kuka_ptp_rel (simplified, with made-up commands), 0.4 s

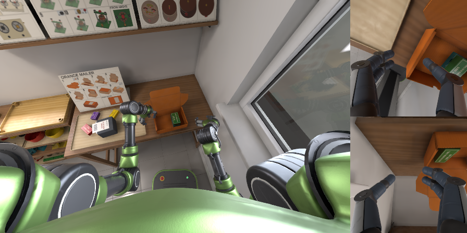R joints -16 -24 134 -47 -71 -74, 465 -198 993, 70 13 -70, -26 96 -8, 55, tips 0 -37 145, 12 35 146, -12 35 147. L joints 0 1 115 31 -89 129, 499 167 938, 5 2 -100, 54 -84 1, 59, tips 0 39 146, 12 -37 146, -12 -37 146. Torso joints 676. Base. Head -2 60. Camera 99 -2 1665, 50 -2 -87, -3 -100 0

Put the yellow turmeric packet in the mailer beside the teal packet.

R: PTP_REL {A1 0.03, A2 0.09, A3 -0.09, A4 0.03, A5 -0.01, A6 -0.05}
R: GRIP(54.5)
L: PTP_REL {A1 15.30, A2 6.01, A3 -7.27, A4 3.93, A5 -3.76, A6 -0.20}
L: GRIP(58.8)
